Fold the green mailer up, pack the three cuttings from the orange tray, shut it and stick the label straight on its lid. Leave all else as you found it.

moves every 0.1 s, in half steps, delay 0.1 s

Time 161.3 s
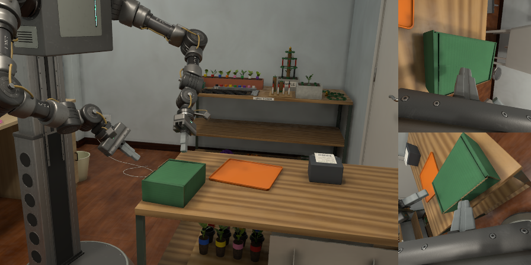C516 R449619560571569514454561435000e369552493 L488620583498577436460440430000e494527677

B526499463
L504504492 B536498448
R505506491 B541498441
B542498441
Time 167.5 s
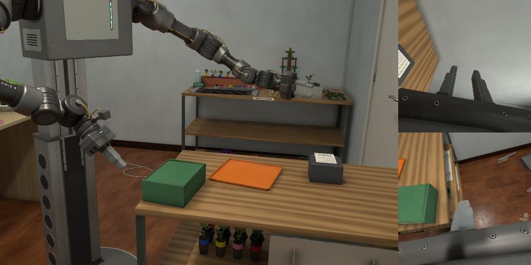C516 R447607506568572486480500402000e357533467 L615571631574510434496402480030e511531697

R498546501e500544500 L497546500e499544498
R498554501e500550503 L497554500e499550496
R500552500e500548503 L500550500e499550496
R500546500e498546501 L500546500e500546497
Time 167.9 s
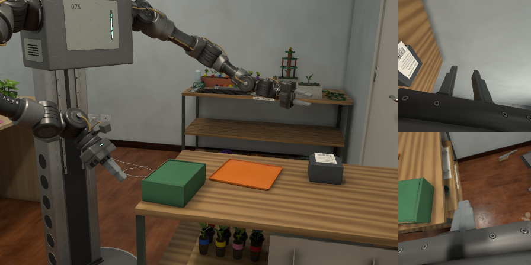C516 R447616507568572486480500402000e357542468 L615579632574510434496402480030e511540696

R500542500e500542500 L500542500e500542500
R499542498e500542500 L500542500e500542500
R500544500e500542500 L500542500e500544500
R500542500e500542500 L500540500e500542500
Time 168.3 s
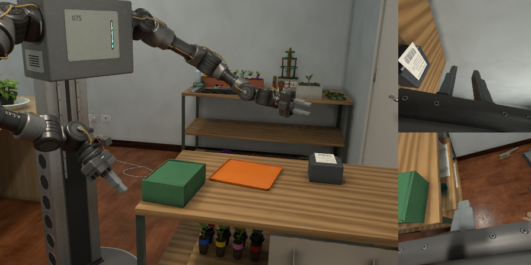C516 R447627506568572486480500402000e357551468 L615590631574510434496402480030e511549696

R500538500e500540500 L500538500e501540502
R500540500e499542498 L500542500e500542500
R500544500e500544500 L500544500e500544500
R500544500e500544500 L500544500e500544500
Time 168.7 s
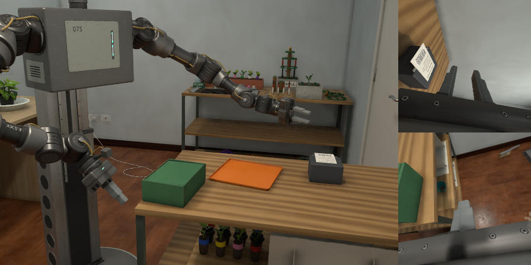C516 R447635506568572486480500402000e357560468 L615599631574510434496402480030e511558696

R500544500e500544500 L500542500e500544500
R500540500e499542498 L500540500e501542502
R498546501e500544500 L498546501e500544500
R499542498e500542500 L498542501e500542500
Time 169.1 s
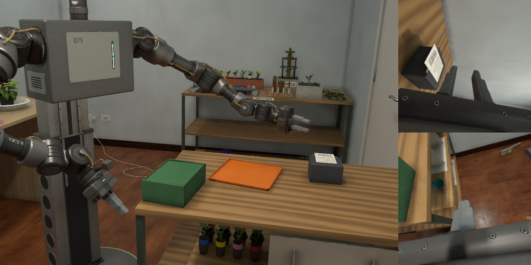C516 R447643506568572486480500402000e357569468 L615607631574510434496402480030e511567696

R500540500e500540500 L500540500e500542500
R500540500e500542500 L500540500e500542500
R498544501e500544500 L500544500e500544500
R500544500e500544500 L500544500e500544500
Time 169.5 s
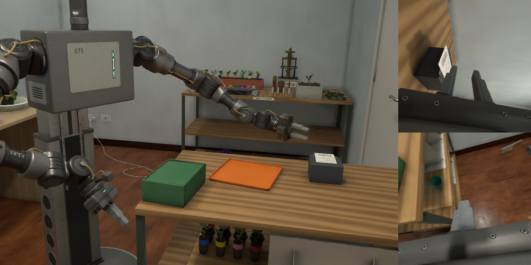C516 R447653506568572486480500402000e357578468 L615617632574510434496402480030e511576696

R500542500e500542500 L500540500e501542502
R500540500e500542500 L499540498e501540502
R500536500e500538497 L500536500e501538504
R500528500e499532496 L500528500e501534507
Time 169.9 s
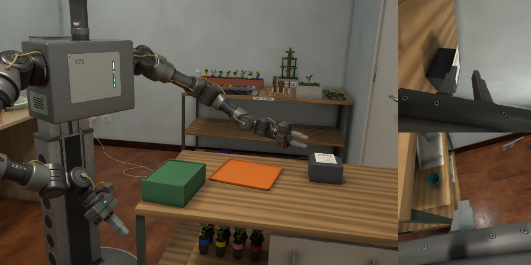C516 R447662507568572486480500402000e357587468 L615626631574511434496402480030e511585696

R499518498e500522497 L500518500e499522506
R499508498
hold
R498502501
